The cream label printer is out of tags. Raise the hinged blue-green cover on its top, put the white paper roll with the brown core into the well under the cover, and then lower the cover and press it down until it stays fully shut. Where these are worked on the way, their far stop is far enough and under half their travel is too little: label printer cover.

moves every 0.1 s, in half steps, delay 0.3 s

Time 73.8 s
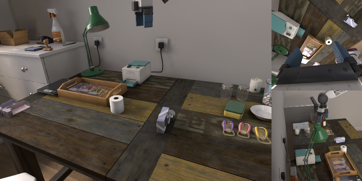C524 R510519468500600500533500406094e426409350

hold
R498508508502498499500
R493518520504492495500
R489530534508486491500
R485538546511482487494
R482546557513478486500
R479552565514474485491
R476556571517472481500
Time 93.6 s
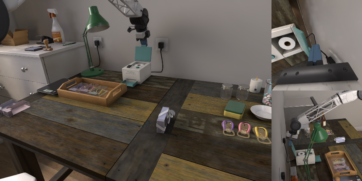C524 R511558558514594530541466585000e443451412

R475506445487500505500
R474516446485500506500
R475524448486500508500
R477532451486500508500
R481538458485500506500
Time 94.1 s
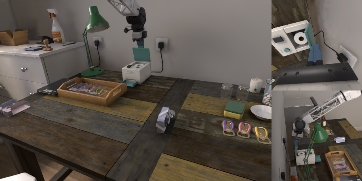C524 R505559545511597522542476587000e440444406

R485540465485500506500
R487542473488500507500
R490542478490500506500
R491540484490500503500
R494536490490500503500
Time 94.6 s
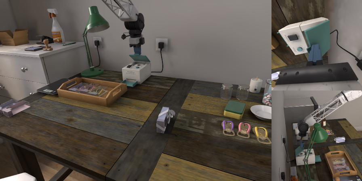C524 R500569535504599510543489589000e440444405

R496532493491500505500
R500530496493500504500
R501524497495500503500
R500518500497500502500
R500512500
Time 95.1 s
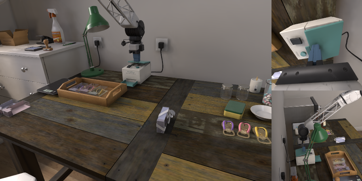C524 R499578532501600502544498590000e442448409

R500508500
R500504500
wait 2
R500488500500500500510
R499470498500500500540
R498448497500500500540
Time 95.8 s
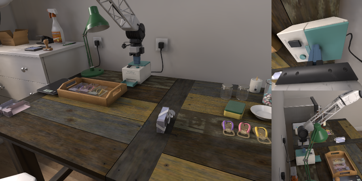C524 R499580532500600500544500590000e442450410

R496438493500500500540
R493430488500500500540
R493430483500500500540
R492438482500500500540
R493448483500500500538
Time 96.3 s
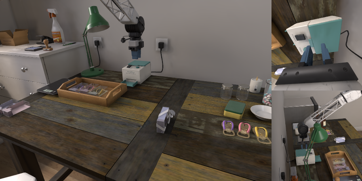C524 R498567530500600500544500590042e440444405

R493464488
R495474491
R497488495
hold
hold
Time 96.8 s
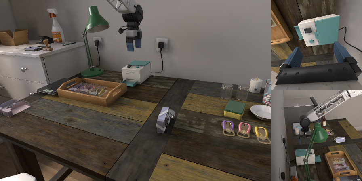C524 R496555526500600500544500590094e437437398

hold
hold
hold
hold
hold
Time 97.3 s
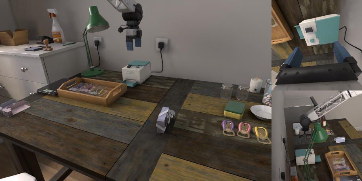C524 R496555526500600500544500590094e437437398

hold
hold
hold
hold
hold
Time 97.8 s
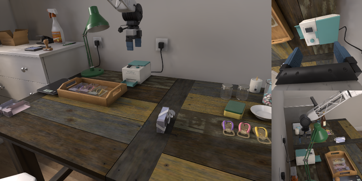C524 R496555526500600500544500590094e437437398

done
